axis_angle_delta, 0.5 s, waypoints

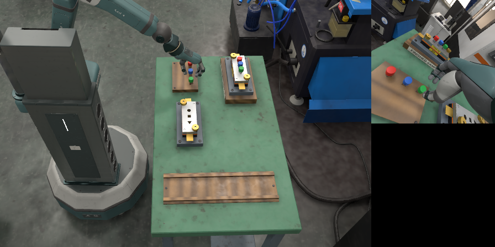R 30 -517 86, 0 0 -100, -9 -100 0, 32, tips 15 23 125, 24 70 125, 6 70 125. Base. Camera -1055 -510 1171, 60 1 -80, 2 -100 1

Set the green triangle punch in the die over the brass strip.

position: 0.1 0.0 -3.6; rotation: -0.18 0.12 0.98 0.4; thumb: 0.0 0.0 0.0; index: 0.0 0.0 0.0; middle: 0.0 0.0 0.0
